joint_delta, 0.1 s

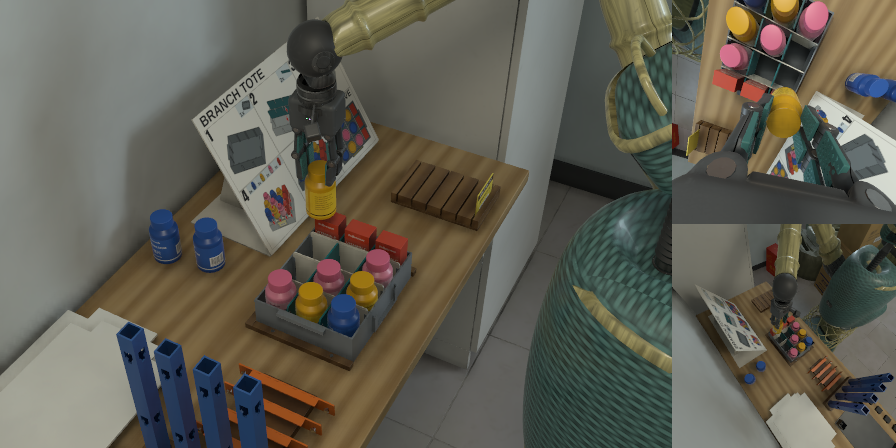R joints 143 15 54 103 -40 -70 -49, 632 66 236, 0 -1 -100, 94 35 0, 38. Torso joints 466. Base. Camera -201 927 1187, 50 -54 -67, -74 -67 -1

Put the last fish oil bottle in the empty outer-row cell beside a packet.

R497470493511508535567496 B500500500
